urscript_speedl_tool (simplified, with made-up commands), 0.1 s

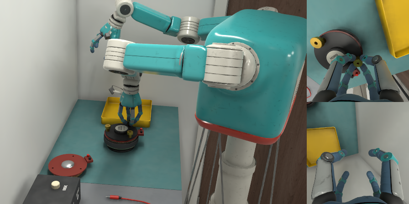R -180 502 1479, -41 91 8, -55 -32 77, 70, tips 0 -42 124, 41 0 123, 0 42 123, -42 0 123. L -44 714 1285, 1 100 0, -27 0 96, 19, tips 0 16 124, 16 0 124, 0 -16 124, -16 0 124. Base. Camera 801, 3 44 90, 100 -7 0

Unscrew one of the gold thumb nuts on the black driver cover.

right: speedl(in_tool([0.000, 0.000, 0.000, 0.00, 0.00, 0.00]), a=5)
right: rq_move(114)
right: set_thumb([0.000, 0.000, 0.000])
right: set_index([0.000, 0.000, 0.000])
right: set_middle([0.000, 0.000, 0.000])
right: set_ring([0.000, 0.000, 0.000])
left: speedl(in_tool([0.000, 0.000, 0.000, 0.00, 0.00, 0.00]), a=5)
left: rq_move(250)
left: set_thumb([0.000, -0.036, -0.021])
left: set_index([-0.045, 0.000, -0.036])
left: set_middle([0.000, 0.044, -0.035])
left: set_ring([0.073, 0.000, -0.036])
set_base([0.000, 0.000, 0.00])
